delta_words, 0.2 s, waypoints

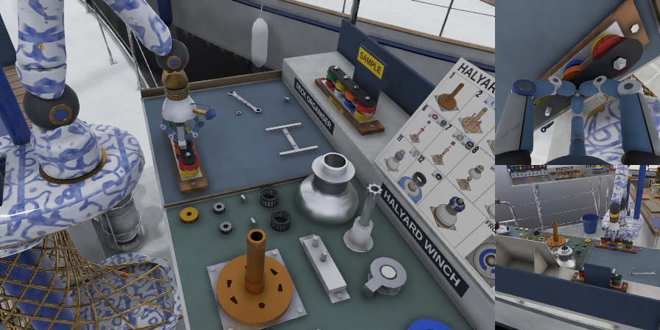R -167 644 826, 0 100 0, -80 0 -60, 9, tips 0 -12 132, 11 6 132, -11 6 132. Base. Camera 1577, 1 66 75, 100 -1 0

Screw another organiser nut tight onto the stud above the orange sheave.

R up 1 ccw 7 open 2t500498499i501501499m499501499 B500501500
